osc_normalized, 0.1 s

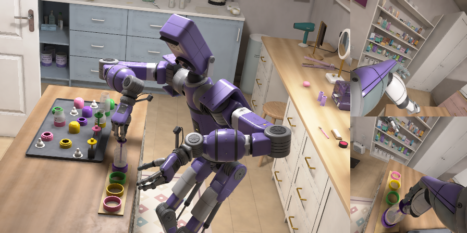R 405 -9 174, 0 0 -100, 80 60 0, 4, tips 15 34 124, 24 53 125, 6 55 125, -10 43 55. L 513 381 259, 82 -39 -42, -43 -90 0, 80, tips 15 1 124, 24 -94 126, 6 -94 125, -10 -40 66. Base. Camera 1128 1507 1155, -48 -75 -46, -86 49 10

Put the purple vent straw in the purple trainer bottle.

[-0.002, -0.002, -0.035, 0.000, 0.000, 0.000, 1.00, 0.000, 0.000, 0.000, 0.000, 0.000, 0.000, 0.000, 0.000, 0.000, 0.000, 0.000, 0.000, 0.000, 0.000, 0.000, 0.000, 0.000, 0.000, -0.67, 0.000, 0.000, 0.000, 0.000, 0.000, 0.000, 0.000, 0.000, 0.000, 0.000, 0.000, 0.000, 0.000, 0.000, 0.000]
